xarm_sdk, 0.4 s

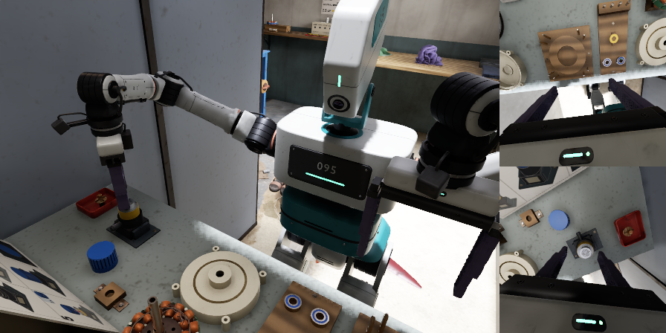R 443 -395 124, 0 0 -100, -56 -83 0, 76. L 381 220 198, 0 0 -100, 0 -100 0, 128. Base. Camera 805 194 574, -73 -46 -51, -54 84 2
right.set_servo_cartesian([443.3, -395.2, 124.5, 180.0, -0.1, -34.3])
right.set_gripper_position(506)
left.set_servo_cartesian([381.3, 219.5, 198.4, 180.0, 0.0, 0.0])
left.set_gripper_position(850)
base.move(0.0, 0.0, 0.0)

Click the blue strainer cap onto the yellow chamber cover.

right.set_servo_cartesian([514.9, -371.9, 96.0, 179.9, -0.1, -34.3])
left.set_servo_cartesian([381.8, 219.6, 198.1, 180.0, 0.0, 0.0])
